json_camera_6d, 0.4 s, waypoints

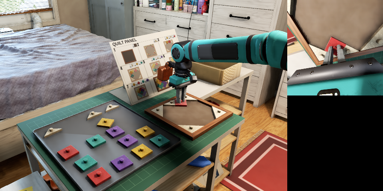R 167 18 1119, 1 89 45, -80 28 -53, 14. Camera 1411, -1 -89 -45
{"arm": {"position": [0.167, 0.018, 1.119], "rotation": [0.598, 0.356, -0.718, -0.802, 0.278, -0.530], "gripper": 0.014}}

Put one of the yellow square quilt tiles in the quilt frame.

{"arm": {"position": [0.168, 0.015, 1.118], "rotation": [0.598, 0.361, -0.716, -0.802, 0.278, -0.529], "gripper": 0.030}}
